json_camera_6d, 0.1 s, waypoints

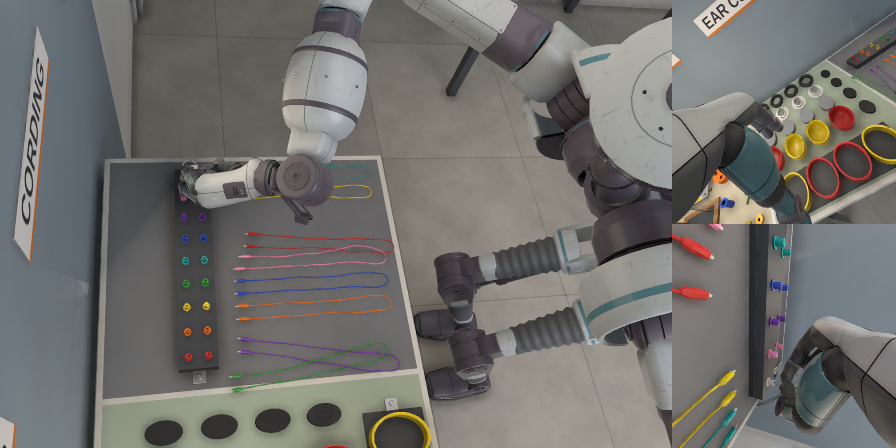R -267 -107 1163, -54 -43 72, -83 40 -39, 0, tips 23 47 133, 27 68 136, 9 55 79. L 217 433 757, -19 45 87, 98 -1 22, 119, tips 21 14 152, 30 -130 154, 6 -130 154. Base. Camera 1068, 19 -45 -87
{"right": {"position": [-0.267, -0.107, 1.163], "rotation": [0.119, 0.810, 0.574, -0.831, 0.398, -0.390], "gripper": 0.000, "thumb": [0.023, 0.047, 0.133], "index": [0.027, 0.068, 0.136], "middle": [0.009, 0.055, 0.079]}, "left": {"position": [0.217, 0.433, 0.757], "rotation": [-0.111, -0.893, 0.435, 0.976, -0.015, 0.218], "gripper": 0.119, "thumb": [0.021, 0.014, 0.152], "index": [0.030, -0.130, 0.154], "middle": [0.006, -0.130, 0.154]}, "base": [0.000, 0.000, 0.000]}

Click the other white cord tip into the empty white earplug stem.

{"right": {"position": [-0.267, -0.107, 1.163], "rotation": [0.120, 0.804, 0.583, -0.832, 0.401, -0.383], "gripper": 0.001, "thumb": [0.025, 0.053, 0.130], "index": [0.029, 0.061, 0.132], "middle": [0.009, 0.055, 0.078]}, "left": {"position": [0.217, 0.433, 0.757], "rotation": [-0.110, -0.893, 0.436, 0.976, -0.014, 0.218], "gripper": 0.119, "thumb": [0.021, 0.014, 0.152], "index": [0.030, -0.130, 0.154], "middle": [0.006, -0.130, 0.154]}, "base": [0.000, 0.000, 0.000]}
